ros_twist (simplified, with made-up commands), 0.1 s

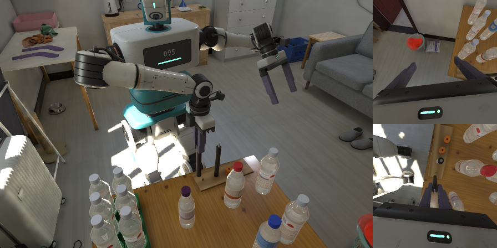R 405 -30 897, 0 0 -100, 99 -12 0, 19. L 433 362 1009, 57 10 -82, 17 -98 0, 128. Base. Camera 912 -380 1496, -68 40 -62, 52 85 -2

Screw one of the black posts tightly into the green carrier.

right_twist: {linear: {x: -0.069, y: -0.209, z: 0.023}, angular: {x: 0.02, y: 0.03, z: 1.20}}
right_gripper: {position: 0.000}
left_twist: {linear: {x: 0.000, y: 0.000, z: 0.000}, angular: {x: 0.00, y: 0.00, z: 0.00}}
left_gripper: {position: 0.128}
cmd_vel: {linear: {x: 0.000, y: 0.000}, angular: {z: 0.00}}
